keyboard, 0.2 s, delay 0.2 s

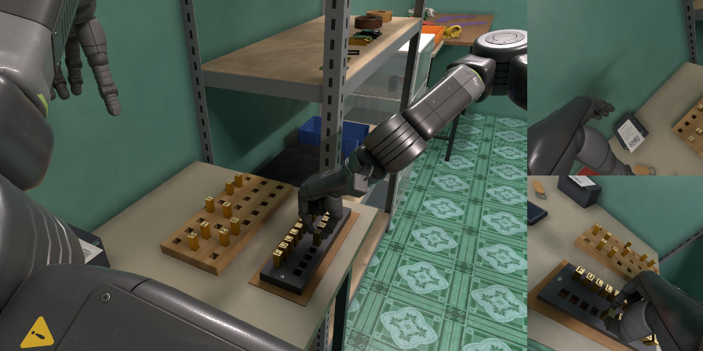R 79 449 545, -4 100 -1, -85 -3 53, 4, tips 15 33 124, 16 59 126, 7 45 62, -10 43 56, -22 42 51. L -227 150 463, 0 100 0, 73 0 -68, 96, tips 15 12 123, 21 -106 124, 4 -106 125, -13 -107 122, -28 -104 102. Base. Camera 1283, -2 51 86, 100 5 0

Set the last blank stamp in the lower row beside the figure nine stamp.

R> a3 r17 w3 z5 thumb 0 -1 0 index -1 2 0 middle 0 0 2 ring 0 -1 1 little -1 0 1
